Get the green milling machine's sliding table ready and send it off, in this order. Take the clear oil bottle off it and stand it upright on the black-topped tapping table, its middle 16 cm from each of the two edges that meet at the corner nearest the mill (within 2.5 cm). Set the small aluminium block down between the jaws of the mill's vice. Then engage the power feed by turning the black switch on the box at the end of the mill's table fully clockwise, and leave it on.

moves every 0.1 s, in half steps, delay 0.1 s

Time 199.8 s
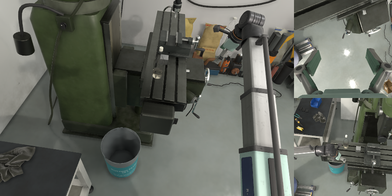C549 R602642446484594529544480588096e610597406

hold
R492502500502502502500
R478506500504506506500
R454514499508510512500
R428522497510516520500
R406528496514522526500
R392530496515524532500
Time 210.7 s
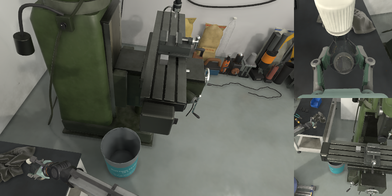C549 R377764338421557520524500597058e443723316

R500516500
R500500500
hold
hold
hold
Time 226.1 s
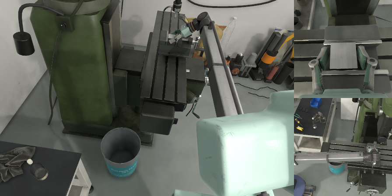C549 R553673527424564508510500600063e596639498

R532474499
R558452493
R580438483
R585446453500500504500
R583466419500500510500
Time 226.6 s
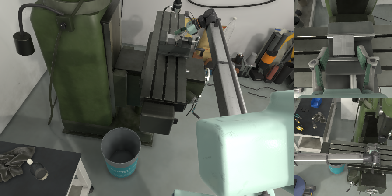C549 R562666525424564508510500600063e603634497

R572492387502500514500
R560512371502500518500
R550522363502500518500
R544530361502500518500
R540536361502500518500
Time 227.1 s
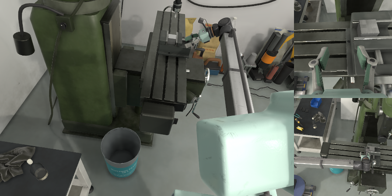C549 R575665503418556508510500599063e618635476

R536542361502500520500
R530550363502500520500
R524556362502500520500
R516562364502498520500
R510568366502498520500
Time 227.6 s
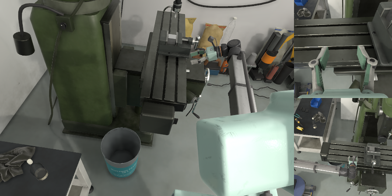C549 R582675475411544510511500599063e628649448

R504574370502498522500
R500578372502500522500
R496580374502500522500
R494582376502500520500
R494582376502500520500
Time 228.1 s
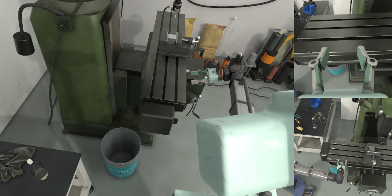C549 R582690449405530510510500599063e631669422

R494582376502500520500
R494582376502500520500
R494582376502500520500
R494584376502500520500
R492584376502500520500
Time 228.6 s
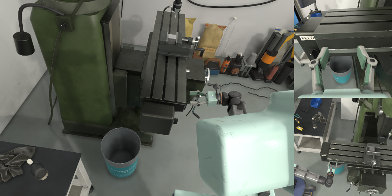C549 R581706424402516511511500599063e631689397

R486582378502498520500
R476578384502498518500
R454566405502500516500
R431550431502500512500
R421532461
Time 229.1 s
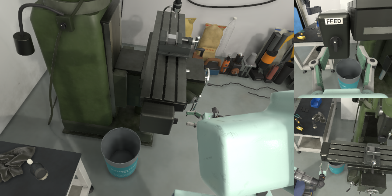C549 R576722402401502511511500599063e628709375

R422518483
R438508495
R454502501
R472500502
hold
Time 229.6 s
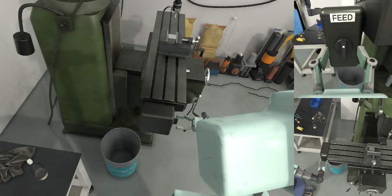C549 R563725399401500511511500599063e616713371

hold
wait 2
R500500502500500500460
R500500504500500500460
R500500504500500500460
R500500502500500500460
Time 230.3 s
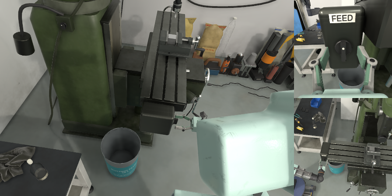C549 R562725399401500511511500599059e615713371

R500500500500500500461
hold
hold
hold
hold
R500500500484500502500
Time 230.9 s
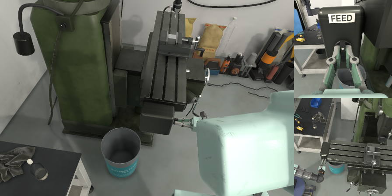C549 R562725399401500511511500599011e615713371

R500500500466500503500
R500500500438500507500
R500500500418500509500
R500500502418500509500
R502500502428500509500
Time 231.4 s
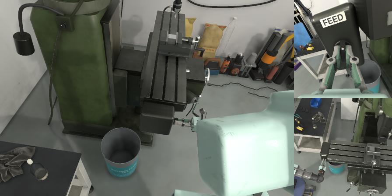C549 R562725399401500510510532594011e615713371

R502500504438500507500
R502500504444500507500
R502500504448500507500
R502500504450502505500
R502500506458502505500
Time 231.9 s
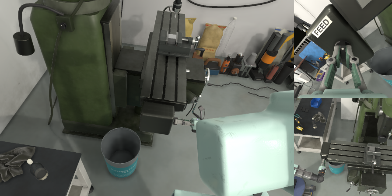C549 R562725400401500510508568573011e615713372

R502500506468502503500
hold
hold
R500500504490500502500
hold
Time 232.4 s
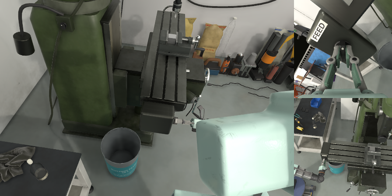C549 R562725400401500511507578563011e615713373

hold
R500500500
hold
hold
R500500498492500502540
